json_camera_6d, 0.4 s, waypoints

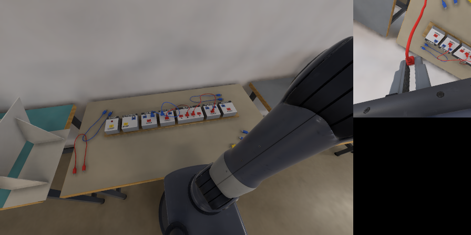R 499 -194 398, 7 16 98, -58 81 -9, 12. Base. Head -10 54. Camera 770, 0 -59 -81
{"arm": {"position": [0.499, -0.194, 0.398], "rotation": [0.809, 0.569, -0.148, -0.584, 0.807, -0.091], "gripper": 0.012}, "base": [0.000, 0.000, 0.000], "head": [-0.176, 0.943]}

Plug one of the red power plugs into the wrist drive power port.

{"arm": {"position": [0.499, -0.194, 0.399], "rotation": [0.809, 0.568, -0.149, -0.584, 0.807, -0.091], "gripper": 0.000}, "base": [0.000, 0.000, 0.000], "head": [-0.174, 0.943]}
